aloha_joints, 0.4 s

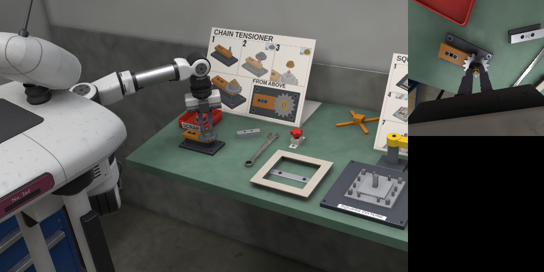R joints -61 105 88 91 76 91 -78, 769 138 82, 1 1 -100, 74 -67 0, 16. Torso joints 565. Base. Camera -322 -1034 1000, 58 63 -51, 68 -72 -12
[-1.066, 1.826, 1.540, 1.583, 1.323, 1.594, -1.360, 0.15, 0.565, 0.000, 0.000, 0.000]

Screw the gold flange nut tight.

[-1.060, 1.780, 1.493, 1.581, 1.368, 1.644, -0.491, 0.00, 0.565, 0.000, 0.000, 0.000]
